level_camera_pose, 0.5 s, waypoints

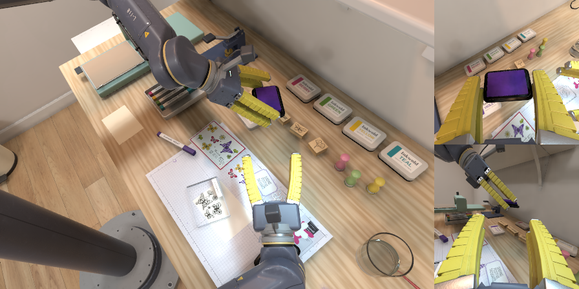R 45 530 269, 2 -13 99, 100 -1 -2, 82. L 54 497 409, 77 63 5, 8 -1 -100, 93. Camera 671, -12 85 51, 99 14 0
R511633317502487599600499498082 L513624352577563505508499400093

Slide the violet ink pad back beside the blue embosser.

R511624293501487599600499499082 L516636385571566525533500405082
